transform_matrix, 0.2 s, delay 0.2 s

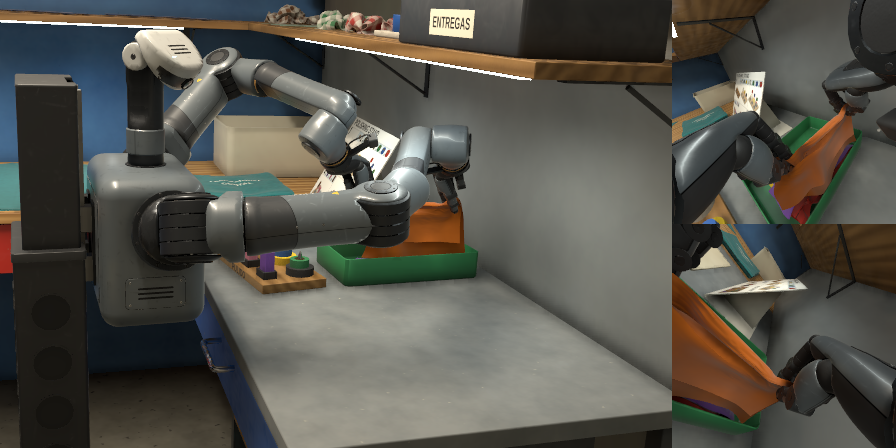R 705 113 159, 38 16 -91, 22 94 26, 0, tips 13 39 122, 24 50 125, 6 58 121, -14 43 56. L 525 122 169, 42 -5 -91, -45 -88 -17, 0, tips 12 -44 121, 24 -53 126, 6 -61 121, -14 -43 56. Base. Camera -148 -1466 549, 34 91 -24, 94 -34 5
right matrix: -0.897 0.220 0.384 0.705 0.299 0.941 0.160 0.113 -0.326 0.259 -0.909 0.159; gripper: 0.000; thumb: 0.013 0.039 0.122; index: 0.024 0.050 0.125; middle: 0.006 0.058 0.121; ring: -0.014 0.043 0.056
left matrix: 0.787 -0.451 0.421 0.525 -0.479 -0.877 -0.046 0.122 0.390 -0.165 -0.906 0.169; gripper: 0.000; thumb: 0.012 -0.044 0.121; index: 0.024 -0.053 0.126; middle: 0.006 -0.061 0.121; ring: -0.014 -0.043 0.056
base: 0.000 0.000 0.000

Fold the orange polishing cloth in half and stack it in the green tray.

right matrix: -0.898 0.222 0.379 0.705 0.293 0.946 0.141 0.120 -0.327 0.238 -0.915 0.148; thumb: 0.020 0.065 0.110; index: 0.022 0.031 0.116; middle: 0.006 0.055 0.120; ring: -0.013 0.042 0.056
left matrix: 0.791 -0.455 0.408 0.525 -0.473 -0.879 -0.063 0.129 0.388 -0.143 -0.911 0.155; thumb: 0.021 -0.070 0.109; index: 0.022 -0.031 0.116; middle: 0.006 -0.058 0.120; ring: -0.013 -0.042 0.057
